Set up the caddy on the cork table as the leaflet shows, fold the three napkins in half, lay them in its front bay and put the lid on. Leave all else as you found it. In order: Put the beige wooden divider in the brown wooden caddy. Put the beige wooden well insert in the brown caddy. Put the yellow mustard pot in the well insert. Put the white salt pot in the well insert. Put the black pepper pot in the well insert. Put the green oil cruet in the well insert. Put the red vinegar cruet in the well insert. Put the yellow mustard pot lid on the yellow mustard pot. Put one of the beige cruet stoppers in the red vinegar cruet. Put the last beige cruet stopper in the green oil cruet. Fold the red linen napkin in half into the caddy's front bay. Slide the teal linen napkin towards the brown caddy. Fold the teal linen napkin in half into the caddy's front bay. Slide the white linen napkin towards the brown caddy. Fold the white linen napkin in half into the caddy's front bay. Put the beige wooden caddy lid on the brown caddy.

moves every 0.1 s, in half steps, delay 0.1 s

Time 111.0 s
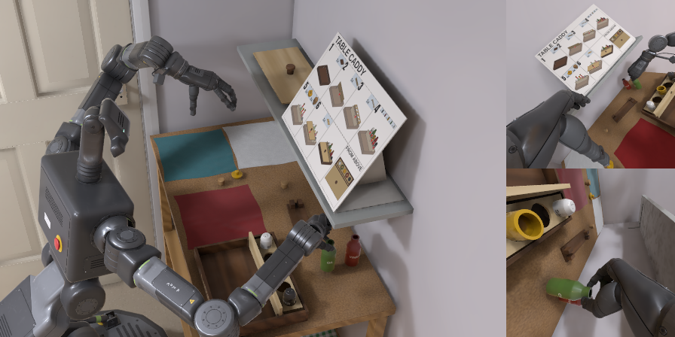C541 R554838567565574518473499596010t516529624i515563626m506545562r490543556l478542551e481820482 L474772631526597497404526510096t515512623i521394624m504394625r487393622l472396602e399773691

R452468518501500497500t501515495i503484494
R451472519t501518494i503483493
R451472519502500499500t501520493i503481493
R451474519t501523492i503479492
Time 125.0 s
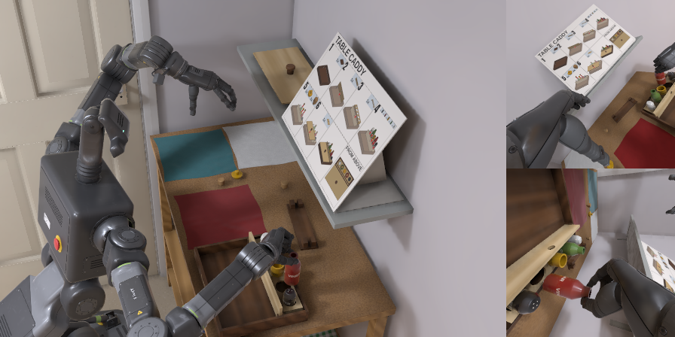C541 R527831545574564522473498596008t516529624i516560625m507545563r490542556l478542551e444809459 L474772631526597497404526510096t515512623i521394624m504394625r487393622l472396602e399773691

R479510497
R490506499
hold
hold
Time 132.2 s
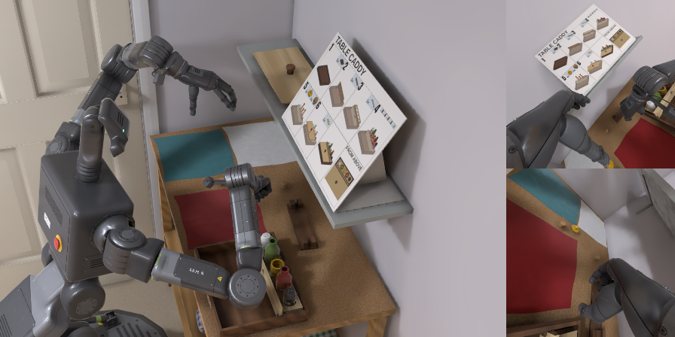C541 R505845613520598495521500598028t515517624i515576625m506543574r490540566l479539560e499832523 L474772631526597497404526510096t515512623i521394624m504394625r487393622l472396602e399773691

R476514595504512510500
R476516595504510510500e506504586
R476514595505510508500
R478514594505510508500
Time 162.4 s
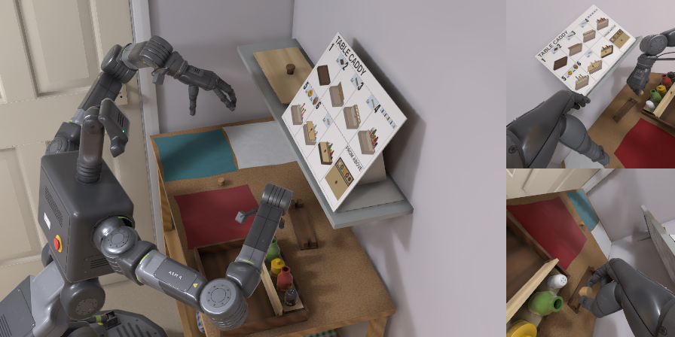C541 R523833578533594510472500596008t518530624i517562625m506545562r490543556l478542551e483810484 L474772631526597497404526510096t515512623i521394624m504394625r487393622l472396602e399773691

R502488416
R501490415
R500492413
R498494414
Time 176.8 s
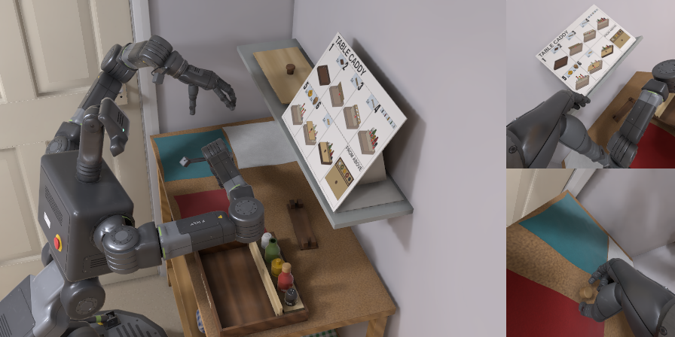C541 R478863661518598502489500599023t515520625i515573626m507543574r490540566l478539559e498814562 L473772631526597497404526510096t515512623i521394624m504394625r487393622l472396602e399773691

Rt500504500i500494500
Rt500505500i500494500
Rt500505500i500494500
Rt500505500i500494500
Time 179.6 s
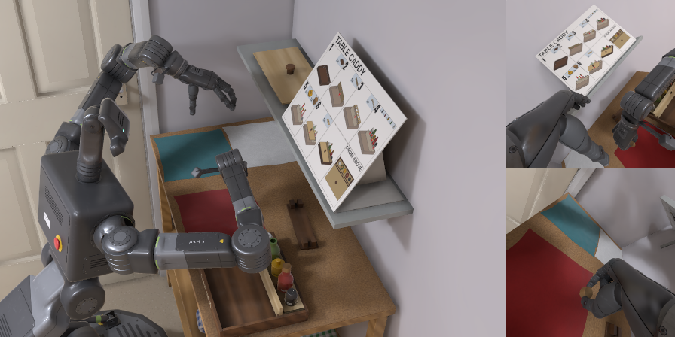C541 R490848629518598502489500599008t515530624i516562626m507545564r490542556l478542551e501808529 L473772631526597497404526510096t515512623i521394624m504394625r487393622l472396602e399773691

R529458430500494500500e484490432
R531456432
R531456432497496499500
R531454432497494499500
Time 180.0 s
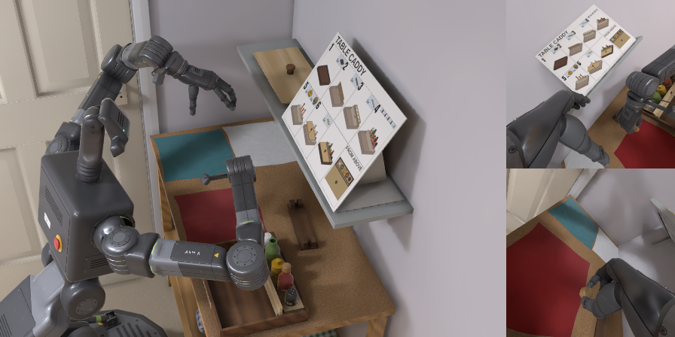C541 R496841616518598503486499599008t515530624i516562626m507545564r490542556l478542551e498807514 L474772631526597497404526510096t515512623i521394624m504394625r487393622l472396602e399773691

R531454432
R532456431500494500500
R532462431
R531468429500496500500
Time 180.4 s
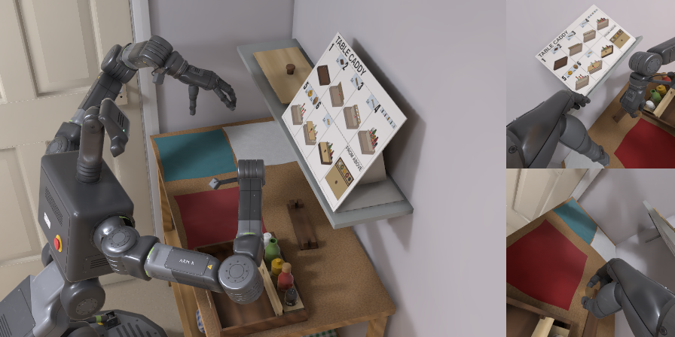C541 R504832601518598504482500598008t515530624i516562626m507545564r490542556l478542551e493808501 L474772631526597497404526510096t515512623i521394624m504394625r487393622l472396602e399773691

R532480426e473504449
R532490423e470506448
R532496423e469510451
R532498423e471512457
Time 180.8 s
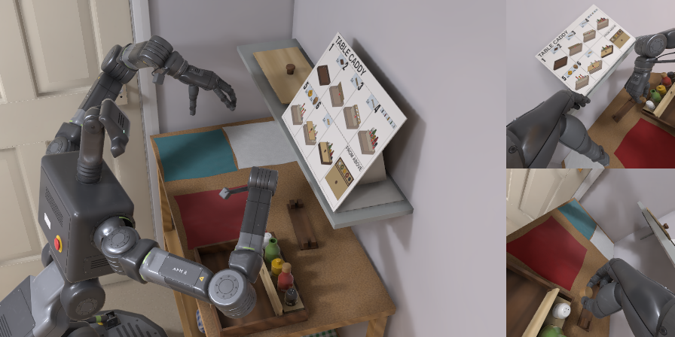C541 R511829586518598504481499598008t515530624i516562626m507545564r490542556l478542551e488809491 L474772631526597497404526510096t515512623i521394624m504394625r487393622l472396602e400773691

R529502430
R524510440
R516516457
R509518476t503522493m500501499r499501500
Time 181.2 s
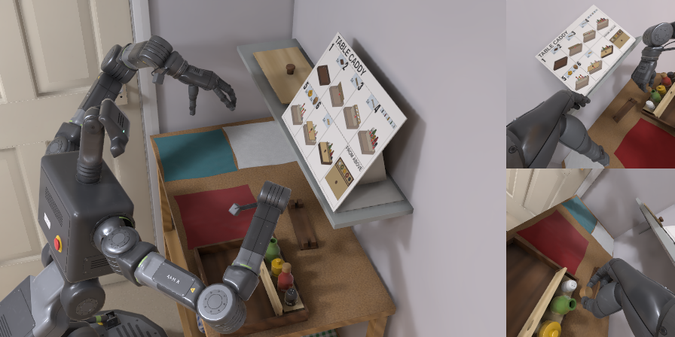C541 R517830573518598504481499598008t515530624i516562626m507545564r490542556l478542551e483812484 L474772631526597497404526510096t515512623i521394624m504394625r487393622l472396602e399773691

R503516489
hold
hold
hold
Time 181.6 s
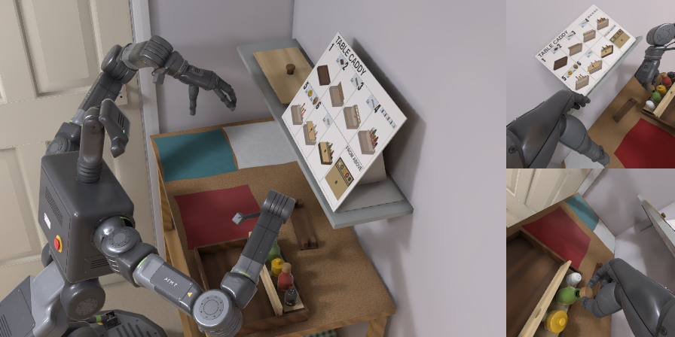C541 R518833570518598504481500598009t516529624i516561626m507546563r490543556l478542551e482812483 L474772631526597497404526510096t515512623i521394624m504394625r487393622l472396602e399773691

hold
hold
R497496502
R496496505
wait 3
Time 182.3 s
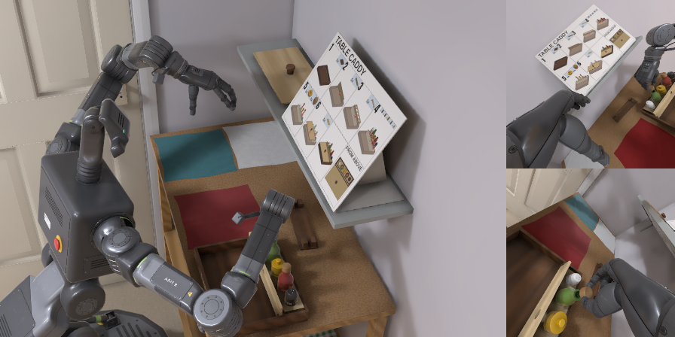C541 R517833571518598504481500598009t516529624i516561626m507546563r490543556l478542551e482812483 L474772631526597497404526510096t515512623i521394624m504394625r487393622l472396602e399773691

hold
R499500498500508500500
R499504498498516501500
R499506498498514501500
R497508499
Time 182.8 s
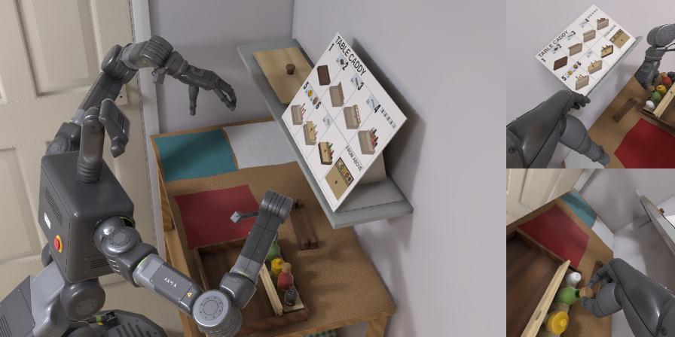C541 R518834571517598502488500599009t516529624i516561626m507546563r490543556l478542551e482812483 L474772631526597497404526510096t515512623i521394624m504394625r487393622l472396602e399773691

R497508499500502500500
R497508499
R498506501
R498508501
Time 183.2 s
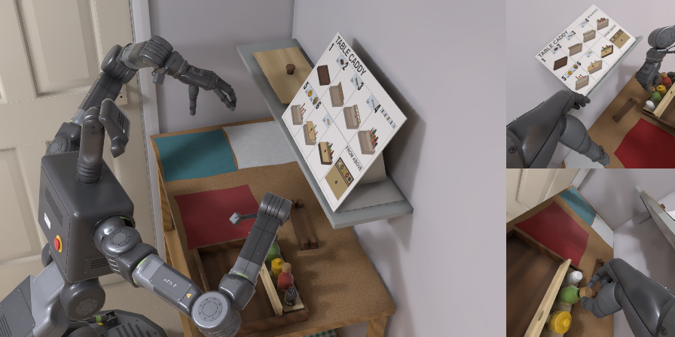C541 R518836570517598502489500599009t516529624i516561626m507546563r490543556l478542551e481813482 L474772631526597497404526510096t515512623i521394624m504394625r487393622l472396602e399773691

R498508501
R497508499
R498496501
hold
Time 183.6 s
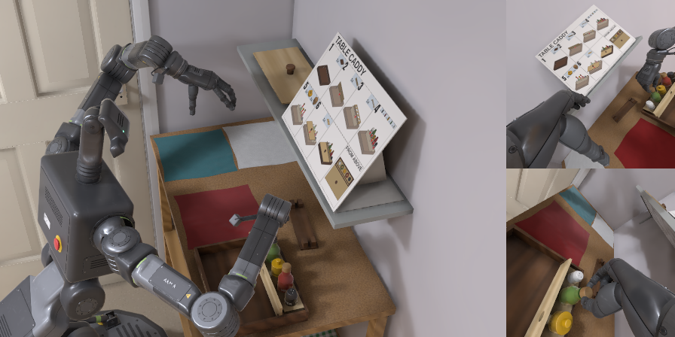C541 R518837570517598502489500599009t516529624i516561626m507546563r490543556l478542551e481813482 L473772631526597497404526510096t515512623i521394624m504394625r487393622l472396602e400773691

hold
R497496499
hold
hold
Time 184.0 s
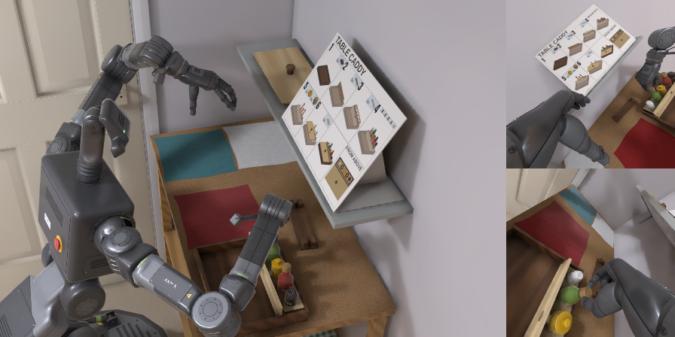C541 R518836570517598501489500599009t516529624i516561626m507546563r490543556l478542551e481813482 L474772631526597497404526510096t515512623i521394624m504394625r487393622l472396602e399773691

R497498502t503528489i505472487
R497502502t505536483i507465481
R497508499t505537483i507464480
R497514499t505538483i508463480
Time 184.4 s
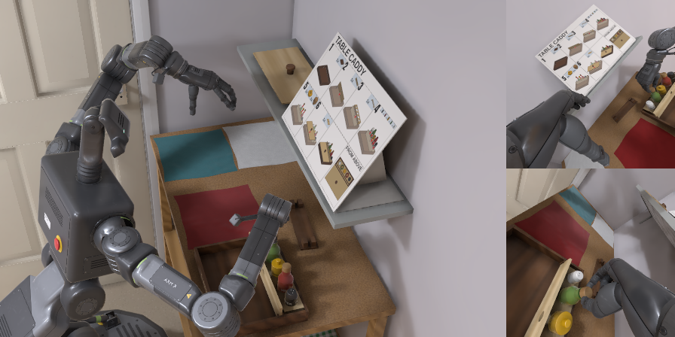C541 R518837570518598502489500599008t516530624i516561625m507546563r490543556l478542551e481813482 L473772631526597497404526510096t515512623i521394624m504394625r487393622l472396602e399773691

R498516501
R498516501
R498514501
R498514501
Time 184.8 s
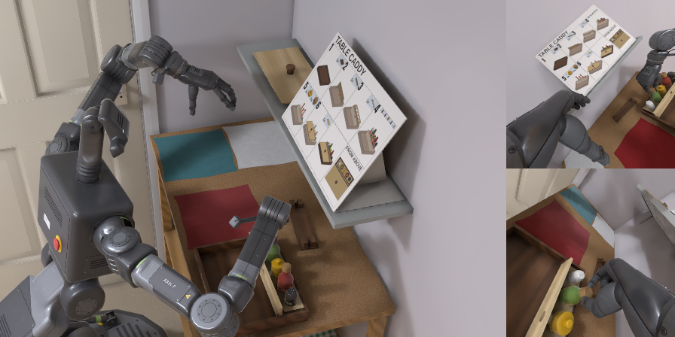C541 R518838570518598502489500599008t516530624i515561625m507546563r490543556l478542551e480814481 L474772631526597497404526510096t515512623i521394624m504394625r487393622l472396602e400773691

R498516501
R498518501
hold
R500520500
hold
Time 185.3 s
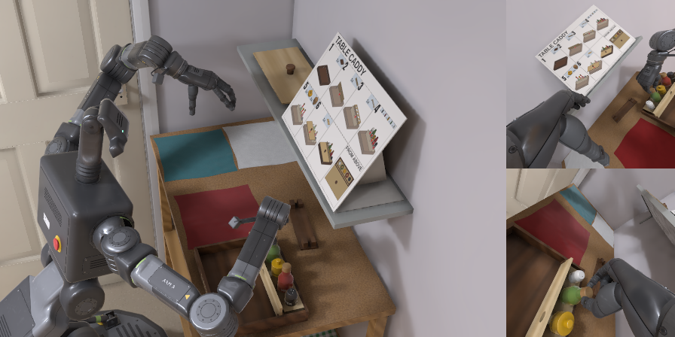C541 R518838571518598502489500599008t515530624i515561625m507546563r490543556l478542551e480814481 L473772631526597497404526510096t515512623i521394624m504394625r487393622l472396602e400773691

hold
R498522501
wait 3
R498510501t504536484i507465482
R497500499t503533486i506468484
R498494501t503530488i506471486
R497488502t503528489i505472488
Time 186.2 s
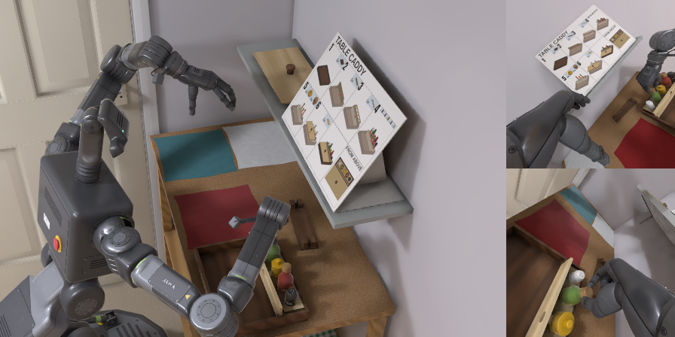C541 R518838570518598502489500599009t515530624i516561625m507546563r490543556l478542551e481814482 L474772631526597497404526510096t515512623i521394624m504394625r487393622l472396602e400773691

R496488500t503527490i505473489
Rt503526490i505474489
Rt502525491i505475489
hold
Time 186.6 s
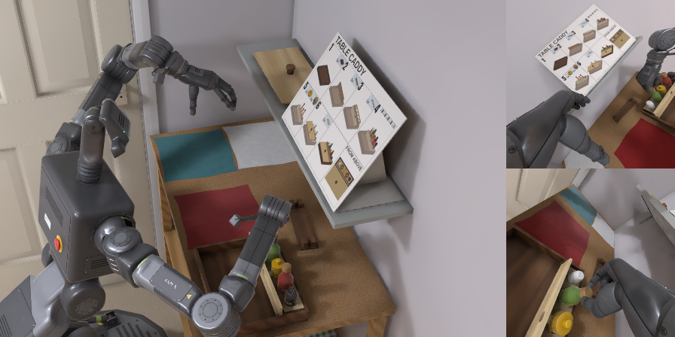C541 R517837570517598502489500599009t516530624i515561626m507546563r490543556l478542551e481814482 L473772631526597497404526510096t515512623i521394624m504394625r487393622l472396602e399773691

Rt502524492i505475490
hold
Ri505476490
R497498502i504477490
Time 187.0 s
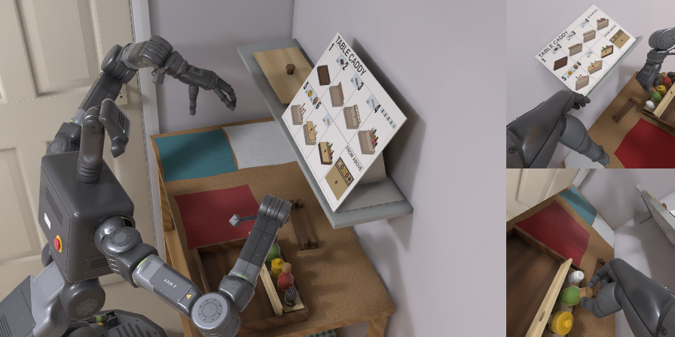C541 R517837570517598502489500599009t515529625i515561625m507546563r490543556l478542551e481814482 L474772631526597497404526510096t515512623i521394624m504394625r487393622l472396602e399773691

R497500502
R498504501
R498506501
R497506499
R496504500
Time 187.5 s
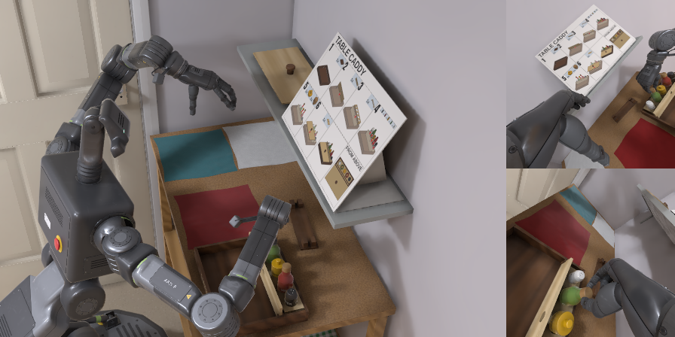C541 R517838570517598502489500599009t515529625i516561625m507546563r490543556l478542551e481814482 L473772631526597497404526510096t515512623i521394624m504394625r487393622l472396602e399773691

R498498501
hold
L498498501
hold
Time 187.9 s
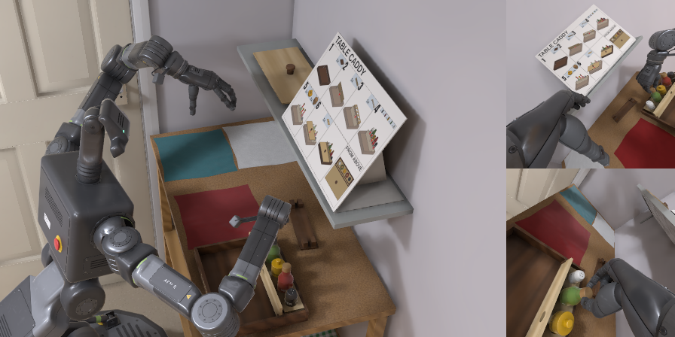C541 R518838571517598502489500599009t515529625i516561625m507546563r490543556l478542551e481814482 L474772631526597497404526510096t515512623i521394624m504394625r487393622l472396602e400773691

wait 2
Rt502520494i503482493
Rt500508498i501493498
Rt500499500i500501500
Rt500499500i500501500
Rt500498500i500501500
Rt500498500i500502500
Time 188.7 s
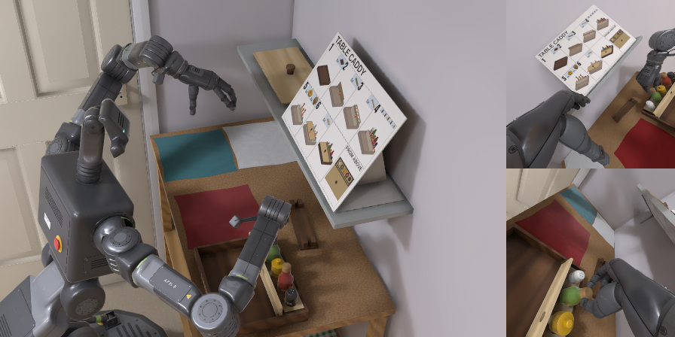C541 R518838571517598502489500599013t515526625i516563626m507546563r490543556l478542551e481814482 L474772631526597497404526510096t515512623i521394624m504394625r487393622l472396602e400773691

Rt500496500i500506500m500500501r500500501l500500501
Rt500491500i499511500m500498504r500497503l500498504
Ri499511500m500498507r500498506l500499503
Rt500495500m499498507r500500504l501498505
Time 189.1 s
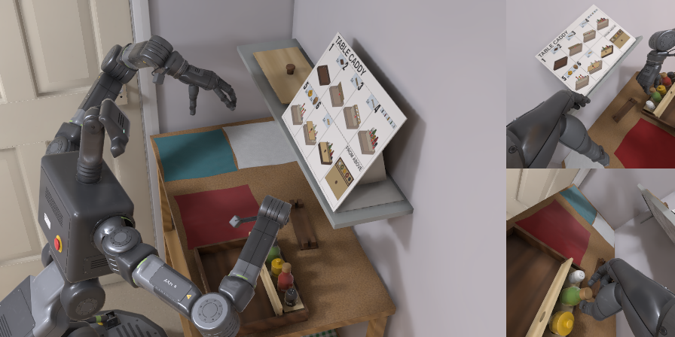C541 R518838571517598502489500599025t515519625i515573626m507544567r490541559l478540554e481814482 L474772631526597497404526510096t515512623i521394624m504394625r487393622l472396602e400773691

Rm499500506r500500503l501500503
Rm500500505r500500502l500500503
Rr500500502l500500502
Rm500500502r500500502
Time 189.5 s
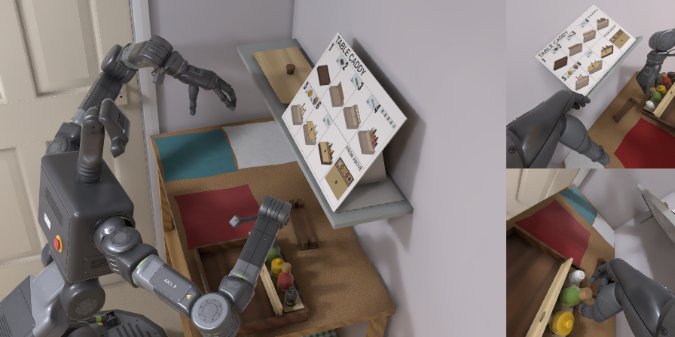C541 R518838571517598502489500599028t515517625i515576626m507543574r490541563l478540558e481814482 L474772631526597497404526510096t515512623i521394624m504394625r487393622l472396602e400773691

Rr500500502l501500501
Rr500500502l501500501
hold
Rr500499501
Rl500499501
hold
R496492500 L496494500
R494478499501500497500e499498503 L492480498e502490496
R494460499e500488504 L491462496501500497500e502476492
